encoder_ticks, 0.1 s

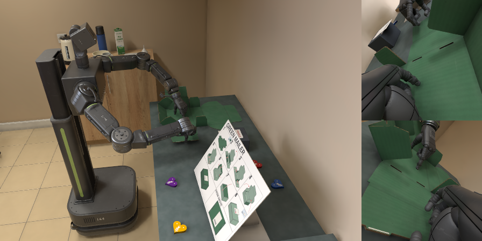R joints 53 51 -52 77 106 -65 -60, 566 -248 783, 5 15 -99, 34 93 16, 23, tips 15 17 88, 13 70 91, 5 37 63, -8 34 56, -18 33 50. L joints 85 27 -103 88 84 -37 2, 553 1 771, 1 -1 -100, -50 87 -1, 61, tips 13 11 103, 14 -87 104, 5 -37 63, -8 -33 56, -18 -33 50. Torso joints 593. Base. Camera 404 -1463 1662, 9 84 -53, 99 -12 -3
2656,2627,1455,2925,3249,1304,1366,23,15,17,88,13,70,91,5,37,63,-8,34,56,-18,33,50,3018,2359,880,3047,3009,1624,2074,61,13,11,103,14,-87,104,5,-37,63,-8,-33,56,-18,-33,50,593,0,0,2048

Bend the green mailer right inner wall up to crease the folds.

2628,2614,1460,2897,3256,1321,1327,31,13,10,91,12,69,91,5,37,62,-8,34,55,-18,33,50,3005,2355,872,3038,3002,1629,2076,45,21,1,106,15,-75,107,5,-37,63,-8,-33,56,-18,-33,51,593,0,0,2048
